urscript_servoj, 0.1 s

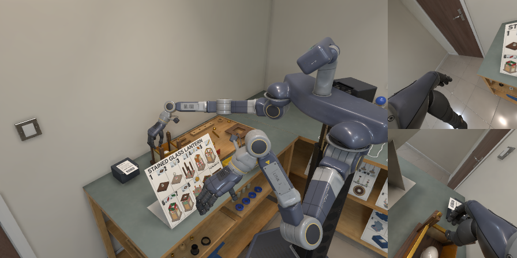R joints 49 78 -68 32 94 -61 -48, 657 -470 175, 5 3 -100, 93 35 5, 18, tips 15 30 125, 23 63 126, 6 63 126, -9 40 66, -21 39 60. L joints 28 69 -32 98 36 -115 25, 535 209 362, 0 0 -100, -100 0 0, 96, tips 15 12 123, 21 -106 124, 4 -106 125, -13 -107 122, -28 -104 102. Torso joints 578. Base. Camera 733 759 963, -20 -84 -49, -96 26 -4
servoj([0.8625, 1.3534, -1.1886, 0.5549, 1.6418, -1.0731, -0.8381]) # right
rq_move(208) # right
set_thumb([0.015, 0.030, 0.125]) # right
set_index([0.023, 0.063, 0.126]) # right
set_middle([0.006, 0.063, 0.126]) # right
set_ring([-0.009, 0.040, 0.066]) # right
set_little([-0.021, 0.039, 0.060]) # right
servoj([0.4855, 1.2034, -0.5532, 1.7121, 0.6277, -2.0158, 0.4350]) # left
rq_move(0) # left
set_thumb([0.015, 0.012, 0.123]) # left
set_index([0.021, -0.106, 0.124]) # left
set_middle([0.004, -0.106, 0.125]) # left
set_ring([-0.013, -0.107, 0.122]) # left
set_little([-0.028, -0.104, 0.102]) # left
set_torso([0.578])
set_base([0.000, 0.000, 0.0000])

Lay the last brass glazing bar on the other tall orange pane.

servoj([0.8980, 1.3604, -1.1887, 0.6029, 1.6358, -1.0913, -0.8159]) # right
rq_move(207) # right
set_middle([0.006, 0.064, 0.126]) # right
servoj([0.4856, 1.2033, -0.5531, 1.7139, 0.6277, -2.0167, 0.4356]) # left
set_base([0.000, 0.000, -0.0006])
